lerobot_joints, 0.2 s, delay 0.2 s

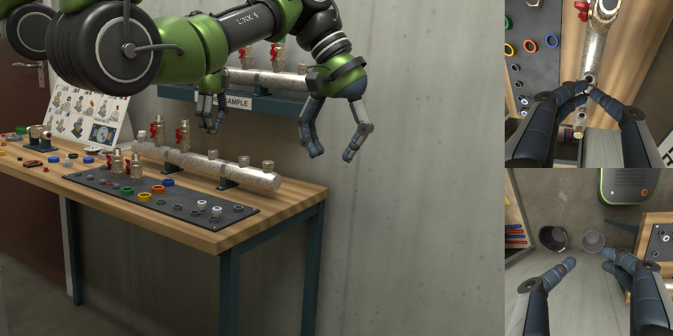R joints 9 -12 120 -39 -95 -111, 378 -335 195, 0 0 -100, -8 100 0, 37, tips 0 -28 146, 12 27 147, -12 27 147. L joints -16 9 88 -16 -60 -155, 578 104 141, 0 0 -100, 100 9 0, 2, tips 0 10 145, 12 -9 146, -12 -9 147. Torso joints 790. Base. Camera -298 -688 375, 77 58 -28, 61 -79 3
{"right_j1.pos": 8.5, "right_j2.pos": -12.3, "right_j3.pos": 120.1, "right_j4.pos": -38.8, "right_j5.pos": -95.4, "right_j6.pos": -111.5, "right_grip.pos": 29, "right_thumb_x.pos": 0.0, "right_thumb_y.pos": -27.6, "right_thumb_z.pos": 145.6, "right_index_x.pos": 11.5, "right_index_y.pos": 26.6, "right_index_z.pos": 146.6, "right_middle_x.pos": -11.5, "right_middle_y.pos": 26.6, "right_middle_z.pos": 146.6, "left_j1.pos": -16.1, "left_j2.pos": 9.3, "left_j3.pos": 87.6, "left_j4.pos": -16.0, "left_j5.pos": -59.6, "left_j6.pos": -155.0, "left_grip.pos": 1, "left_thumb_x.pos": 0.0, "left_thumb_y.pos": 10.0, "left_thumb_z.pos": 145.3, "left_index_x.pos": 11.5, "left_index_y.pos": -9.2, "left_index_z.pos": 146.5, "left_middle_x.pos": -11.5, "left_middle_y.pos": -8.6, "left_middle_z.pos": 146.8, "t1.pos": 789.8, "forward.pos": 0.0, "left.pos": 0.0, "turn_left.pos": 0.0}

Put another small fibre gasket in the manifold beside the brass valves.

{"right_j1.pos": 8.5, "right_j2.pos": -12.3, "right_j3.pos": 120.0, "right_j4.pos": -38.8, "right_j5.pos": -95.4, "right_j6.pos": -111.5, "right_grip.pos": 29, "right_thumb_x.pos": 0.0, "right_thumb_y.pos": -27.9, "right_thumb_z.pos": 145.6, "right_index_x.pos": 11.5, "right_index_y.pos": 26.2, "right_index_z.pos": 147.0, "right_middle_x.pos": -11.5, "right_middle_y.pos": 26.2, "right_middle_z.pos": 147.0, "left_j1.pos": -16.3, "left_j2.pos": 9.3, "left_j3.pos": 84.6, "left_j4.pos": -16.6, "left_j5.pos": -56.8, "left_j6.pos": -153.8, "left_grip.pos": 0, "left_thumb_x.pos": 0.0, "left_thumb_y.pos": 5.9, "left_thumb_z.pos": 143.7, "left_index_x.pos": 11.5, "left_index_y.pos": -5.2, "left_index_z.pos": 145.0, "left_middle_x.pos": -11.5, "left_middle_y.pos": -4.6, "left_middle_z.pos": 145.3, "t1.pos": 789.8, "forward.pos": 0.1, "left.pos": 0.0, "turn_left.pos": 0.0}
